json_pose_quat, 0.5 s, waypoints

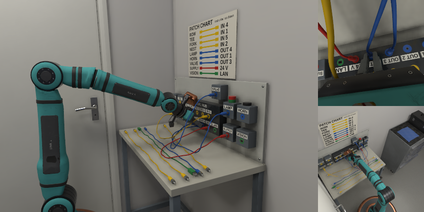R 772 -129 92, 79 -6 -61, 8 100 0, 12. Camera 63 -1054 406, 45 88 -18, 89 -46 -3
{"arm": {"position": [0.772, -0.129, 0.092], "rotation": [0.440, 0.037, 0.897, -0.018], "gripper": 0.012}}

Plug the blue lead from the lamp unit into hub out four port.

{"arm": {"position": [0.771, -0.129, 0.093], "rotation": [0.441, 0.038, 0.896, -0.019], "gripper": 0.000}}
